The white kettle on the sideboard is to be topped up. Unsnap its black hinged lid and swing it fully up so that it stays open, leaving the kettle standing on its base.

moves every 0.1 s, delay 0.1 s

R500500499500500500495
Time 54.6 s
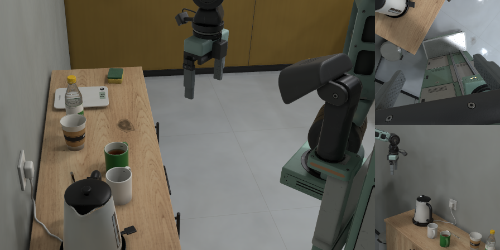C532 R515634504500600500558500582110e598558490

R496502498501502500500
R488507495502504501484
R476514491504508502500
R464521488505512503473
R456525485506515503500
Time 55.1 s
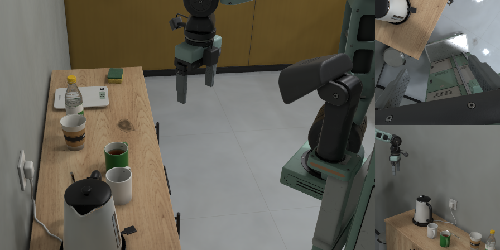C532 R509638502498600504564498577083e593558492

R454525483507516504489
R454525482507516504500
R454525482507516504489
R454525482507516504500
R454525482507517504489
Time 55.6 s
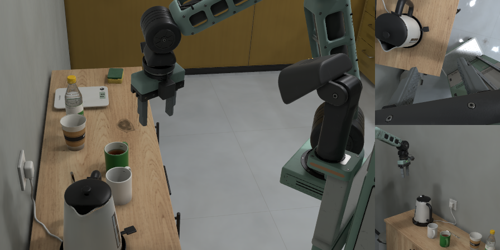C532 R486651493495599516583495556061e569562498

R455526482507517504500
R456526483508516504494
R457526484508516504500
R457528484507516504500
R458531485507516504500
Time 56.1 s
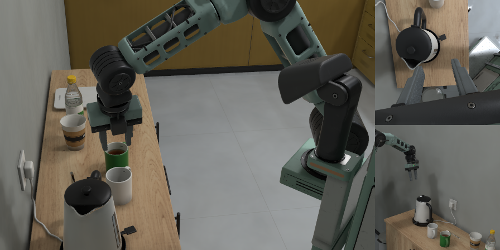C532 R463664484496595530595495529044e543574494

R460533487507516504500
R466535492507515503500
R474535499506513503500
R485529503505510503500
R494520505503507502500
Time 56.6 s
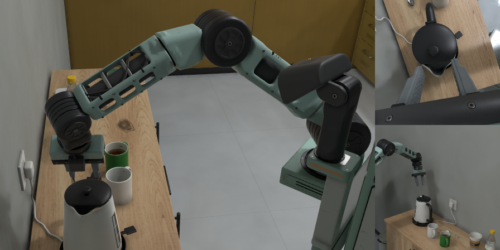C532 R446682480500591541600498503044e521594483

R499509504
R501504502501501501500
hold
R501499499
hold
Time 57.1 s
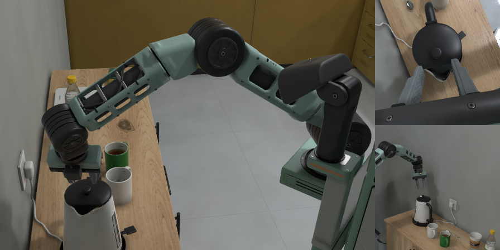C532 R445686481500590543600500499044e518598481

hold
hold
R501498499
R502498499
hold
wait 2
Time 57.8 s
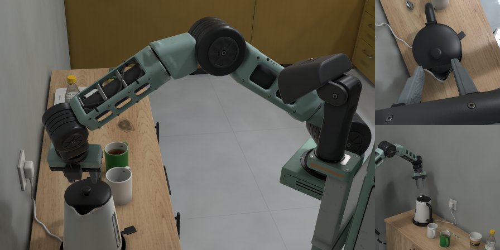C532 R445686481500590543600500499044e519598481

R501503502
R501509505
R501516508
R501520510
R501522511
R502522511
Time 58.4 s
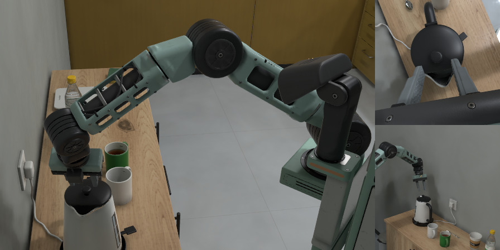C532 R445691484500590543600500499044e517599482

R501518509
R501515507e495506507
R501510505e496505507
R501506503e498503504
Re500501500
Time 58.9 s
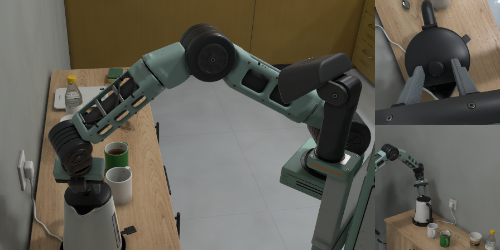C532 R445701489501590543600500499044e515603485

R501500500
hold
R501499499500500500460
R501499499500500500460
R501499499500500500460
hold
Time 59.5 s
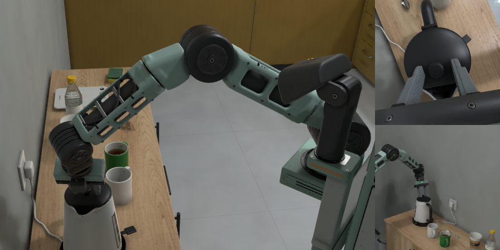C532 R445701489500590543600500499043e514603484

R501499500500500500470
hold
R502499500
hold
hold
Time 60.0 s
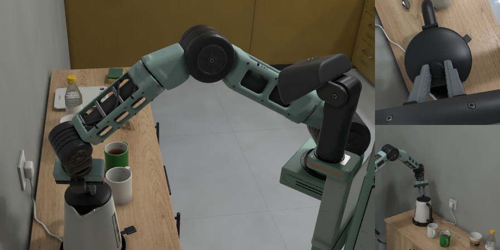C532 R445701489500590543600500499023e514603485

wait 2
R502497500499500500500
R502495501497501500500
R502490503494501500500
R502486505492501501500
R502484508489500501500
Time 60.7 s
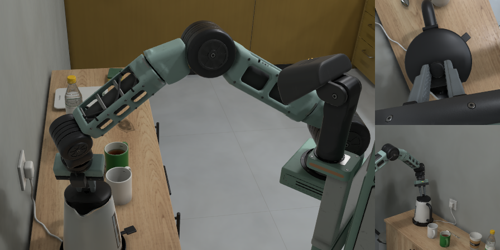C532 R445699489500593537600500499023e515602487

R502481512487500501500
R503481516485501501500
R503483517485501501500
R503486519485500500500
R502487521485500500500
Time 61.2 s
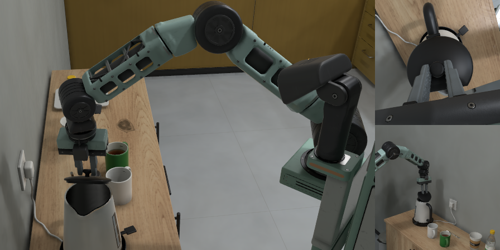C532 R445691496500599514600501499023e520595501

R503490523485500500500
R503494522486501500500
R503497520487501500500
R503499518488500500500
R503500514491500500500
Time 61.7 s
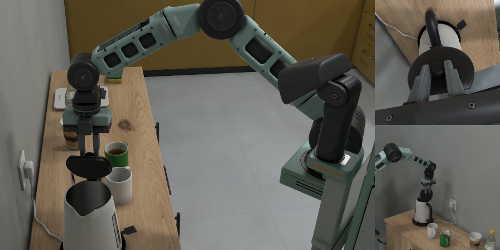C532 R445687506500599489600500499023e523595517

R502501509495500500500
R502500503498500500500
hold
hold
hold
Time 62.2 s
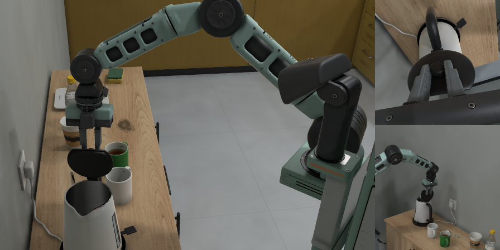C532 R445688509500598483600500499023e524597523

R502500500500500500521
hold
hold
hold
hold
hold
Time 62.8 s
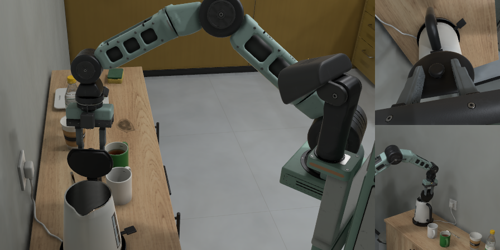C532 R446688510500598483600500499044e524597524

R501496499501500500500
R501491500502500500500
R503480502503500500500
R506468504505500500500
R511460503506500500500
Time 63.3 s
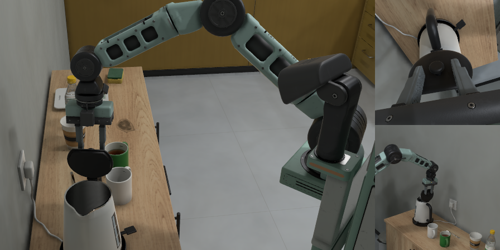C532 R446685510500599485600500499044e525595523

R515458501507500499500
R519460500507500499500e522475490
R523462498507500500500
R522469497506500500500
R517478496504500500500
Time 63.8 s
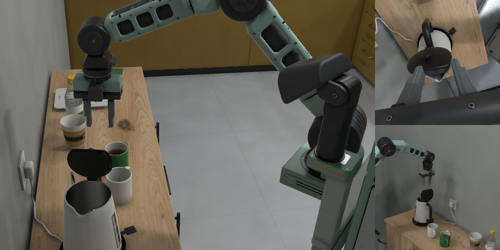C532 R453665511500600496600500498044e536582517

R510488497502500499500
hold
hold
hold
hold
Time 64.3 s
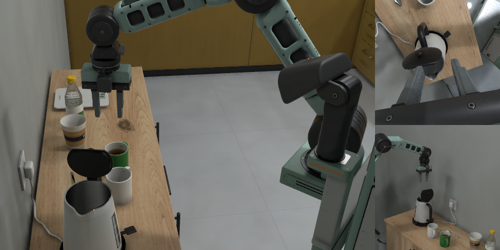C532 R458659511500600500600500499044e540578515

hold
hold
R500499498
hold
hold
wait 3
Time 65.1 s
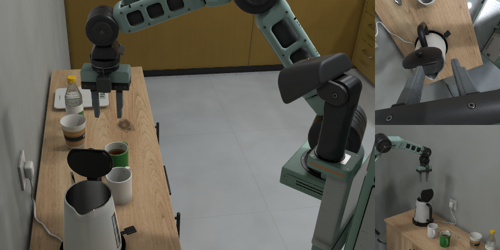C532 R458659510500600500600500499044e540578515

hold
hold
hold
hold
hold
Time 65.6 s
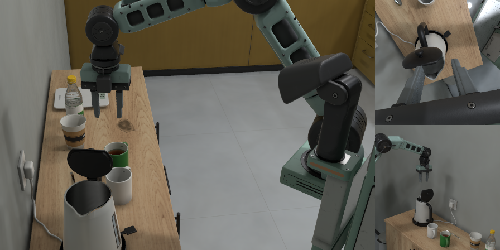C532 R458659510500600500600500499044e540578515

done
